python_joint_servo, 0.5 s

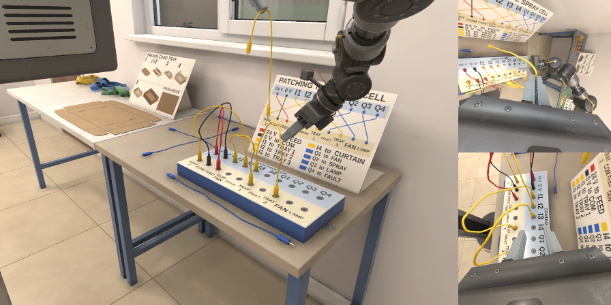R joints 83 28 -116 68 -35 38 42, 594 -163 917, -11 63 -77, 99 17 0, 36. L joints 102 16 -87 67 -60 28 -34, 654 2 1224, 8 -67 -74, -16 -74 66, 2. Torso joints 830. Base. Camera -83 -600 1208, 66 64 -40, 70 -71 1
right.servo_j([1.448, 0.496, -2.031, 1.181, -0.607, 0.655, 0.732])
right.gripper.move(0.036)
left.servo_j([1.774, 0.282, -1.521, 1.170, -1.046, 0.484, -0.592])
left.gripper.move(0.002)
torso.move(0.830)
base.move(0.000, 0.000, 0.000)

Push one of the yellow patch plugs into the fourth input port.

right.servo_j([1.448, 0.496, -2.030, 1.182, -0.608, 0.654, 0.733])
left.servo_j([1.676, 0.156, -1.501, 1.140, -0.967, 0.448, -0.577])
left.gripper.move(0.000)
